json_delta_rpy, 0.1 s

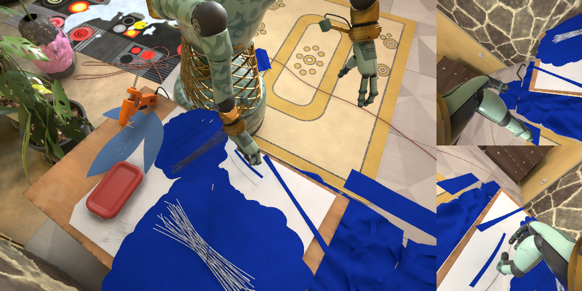R 419 -54 41, 0 0 -100, 93 37 0, 12, tips 15 22 91, 14 57 92, 5 36 62. L 428 195 267, 0 0 -100, -100 0 0, 81, tips 13 10 103, 18 -89 104, 3 -89 105. Camera 803 -272 785, -51 17 -84, 31 95 0

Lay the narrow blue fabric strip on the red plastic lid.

{"right": {"position": {"x": 0.0, "y": 0.2, "z": -1.3}}}
